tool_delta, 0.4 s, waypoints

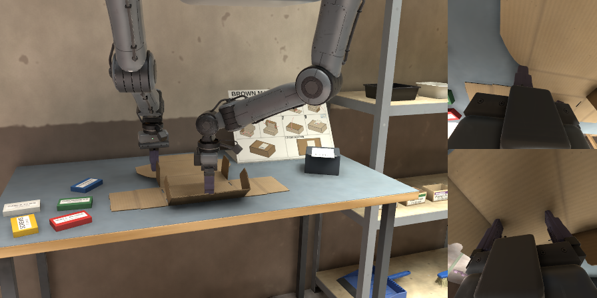R -45 452 1196, -1 100 0, -5 0 100, 91. L -233 418 1310, -2 100 5, 95 0 31, 0. Base. Camera 467, 0 26 97, 100 0 0

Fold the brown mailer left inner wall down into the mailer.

R493495515500499500501 L466500460500517500500
